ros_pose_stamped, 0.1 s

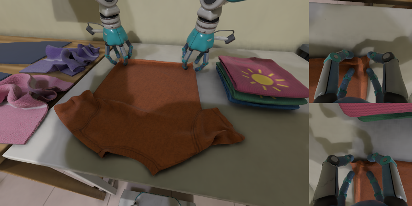R 599 -67 23, 20 7 -98, -71 70 -10, 45, tips 0 -29 123, 30 0 124, 0 29 123, -29 0 123. L 601 219 22, 17 2 -99, 70 70 13, 45, tips 0 30 123, 29 0 123, 0 -29 123, -29 0 123. Base. Head 9 46. Camera 157 12 241, 69 10 -72, 15 -99 0
right_pose: {position: {x: 0.5994, y: -0.0672, z: 0.0231}, orientation: {x: -0.389, y: 0.915, z: -0.008, w: 0.104}}
right_gripper: {position: 0.0452}
right_thumb: {thumb_x: 0.0000, thumb_y: -0.0293, thumb_z: 0.1230}
right_index: {index_x: 0.0295, index_y: 0.0000, index_z: 0.1236}
right_middle: {middle_x: 0.0000, middle_y: 0.0292, middle_z: 0.1232}
right_ring: {ring_x: -0.0292, ring_y: 0.0000, ring_z: 0.1234}
left_pose: {position: {x: 0.6011, y: 0.2190, z: 0.0215}, orientation: {x: 0.382, y: 0.920, z: 0.041, w: 0.073}}
left_gripper: {position: 0.0453}
left_thumb: {thumb_x: 0.0000, thumb_y: 0.0296, thumb_z: 0.1230}
left_index: {index_x: 0.0294, index_y: 0.0000, index_z: 0.1232}
left_middle: {middle_x: 0.0000, middle_y: -0.0292, middle_z: 0.1232}
left_ring: {ring_x: -0.0292, ring_y: 0.0000, ring_z: 0.1230}
base: {forward: 0.0000, left: 0.0000, turn_left: 0.000}
head: {pan: 0.151, tilt: 0.799}

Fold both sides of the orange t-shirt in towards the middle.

right_pose: {position: {x: 0.5978, y: -0.0661, z: 0.0401}, orientation: {x: -0.389, y: 0.915, z: -0.008, w: 0.105}}
right_gripper: {position: 0.0450}
right_thumb: {thumb_x: 0.0000, thumb_y: -0.0294, thumb_z: 0.1230}
right_index: {index_x: 0.0302, index_y: 0.0000, index_z: 0.1232}
right_middle: {middle_x: 0.0000, middle_y: 0.0293, middle_z: 0.1232}
right_ring: {ring_x: -0.0295, ring_y: 0.0000, ring_z: 0.1233}
left_pose: {position: {x: 0.5989, y: 0.2190, z: 0.0397}, orientation: {x: 0.382, y: 0.920, z: 0.041, w: 0.074}}
left_gripper: {position: 0.0450}
left_thumb: {thumb_x: 0.0000, thumb_y: 0.0300, thumb_z: 0.1228}
left_index: {index_x: 0.0298, index_y: 0.0000, index_z: 0.1234}
left_middle: {middle_x: 0.0000, middle_y: -0.0293, middle_z: 0.1232}
left_ring: {ring_x: -0.0296, ring_y: 0.0000, ring_z: 0.1229}
